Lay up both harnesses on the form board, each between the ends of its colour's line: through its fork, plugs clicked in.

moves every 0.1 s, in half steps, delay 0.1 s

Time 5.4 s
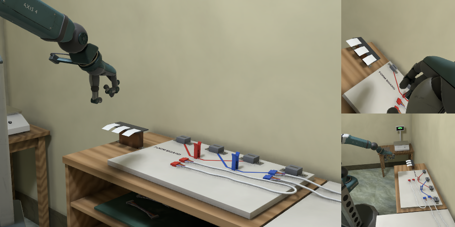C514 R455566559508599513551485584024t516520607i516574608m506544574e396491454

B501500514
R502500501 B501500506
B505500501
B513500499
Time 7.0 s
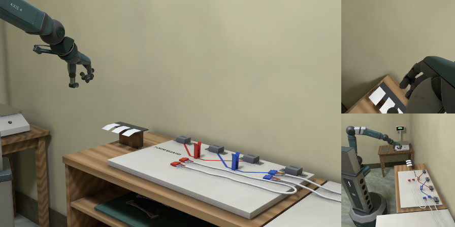C514 R427566619508599513551485585024t516520607i516574608m506544574e370491511

B561500495
B554500496
B547500496
B539500497
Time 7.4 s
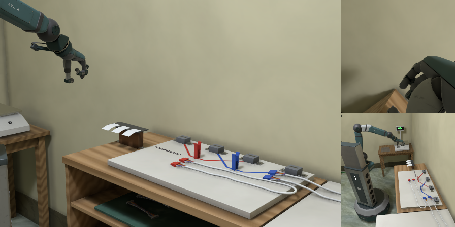C514 R419566642508599513552485584024t516520607i516574608m506544574e359491535

B532500498
B522500498
B512500499
B504500498
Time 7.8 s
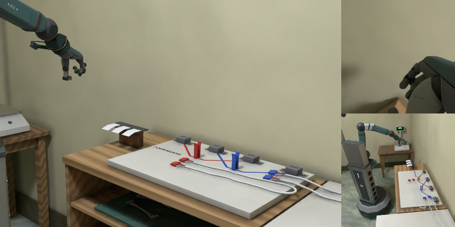C514 R415566653508599513553485583024t516520607i516574608m506544574e354491548

B501500493
B503500483
B505500472
R502500501 B507500461
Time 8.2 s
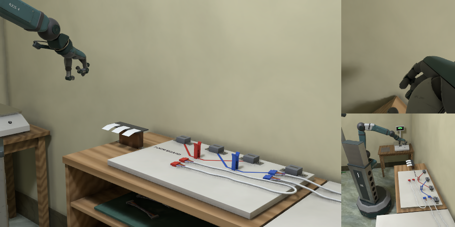C514 R419566651509599513556485581024t516520607i516574608m506544574e354491550

B508499452
B510499444
R500500500500500500500 B511499437
B512499430
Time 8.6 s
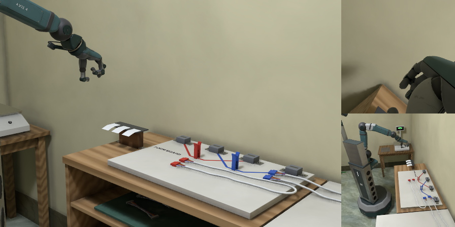C514 R435566644511599511568485572024t516520607i516574608m506544574e356491553

B513499426
B513499422
B514499420
R501500498 B514499419
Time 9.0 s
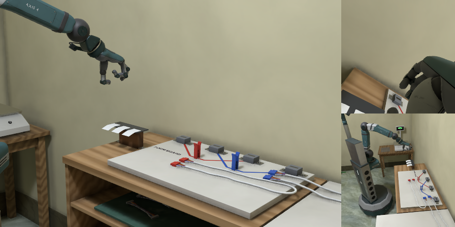C514 R458566628513599509582485555024t516520607i516574608m506544574e359491558

B514499420
B513499421
R501500498 B513499425
B512499430
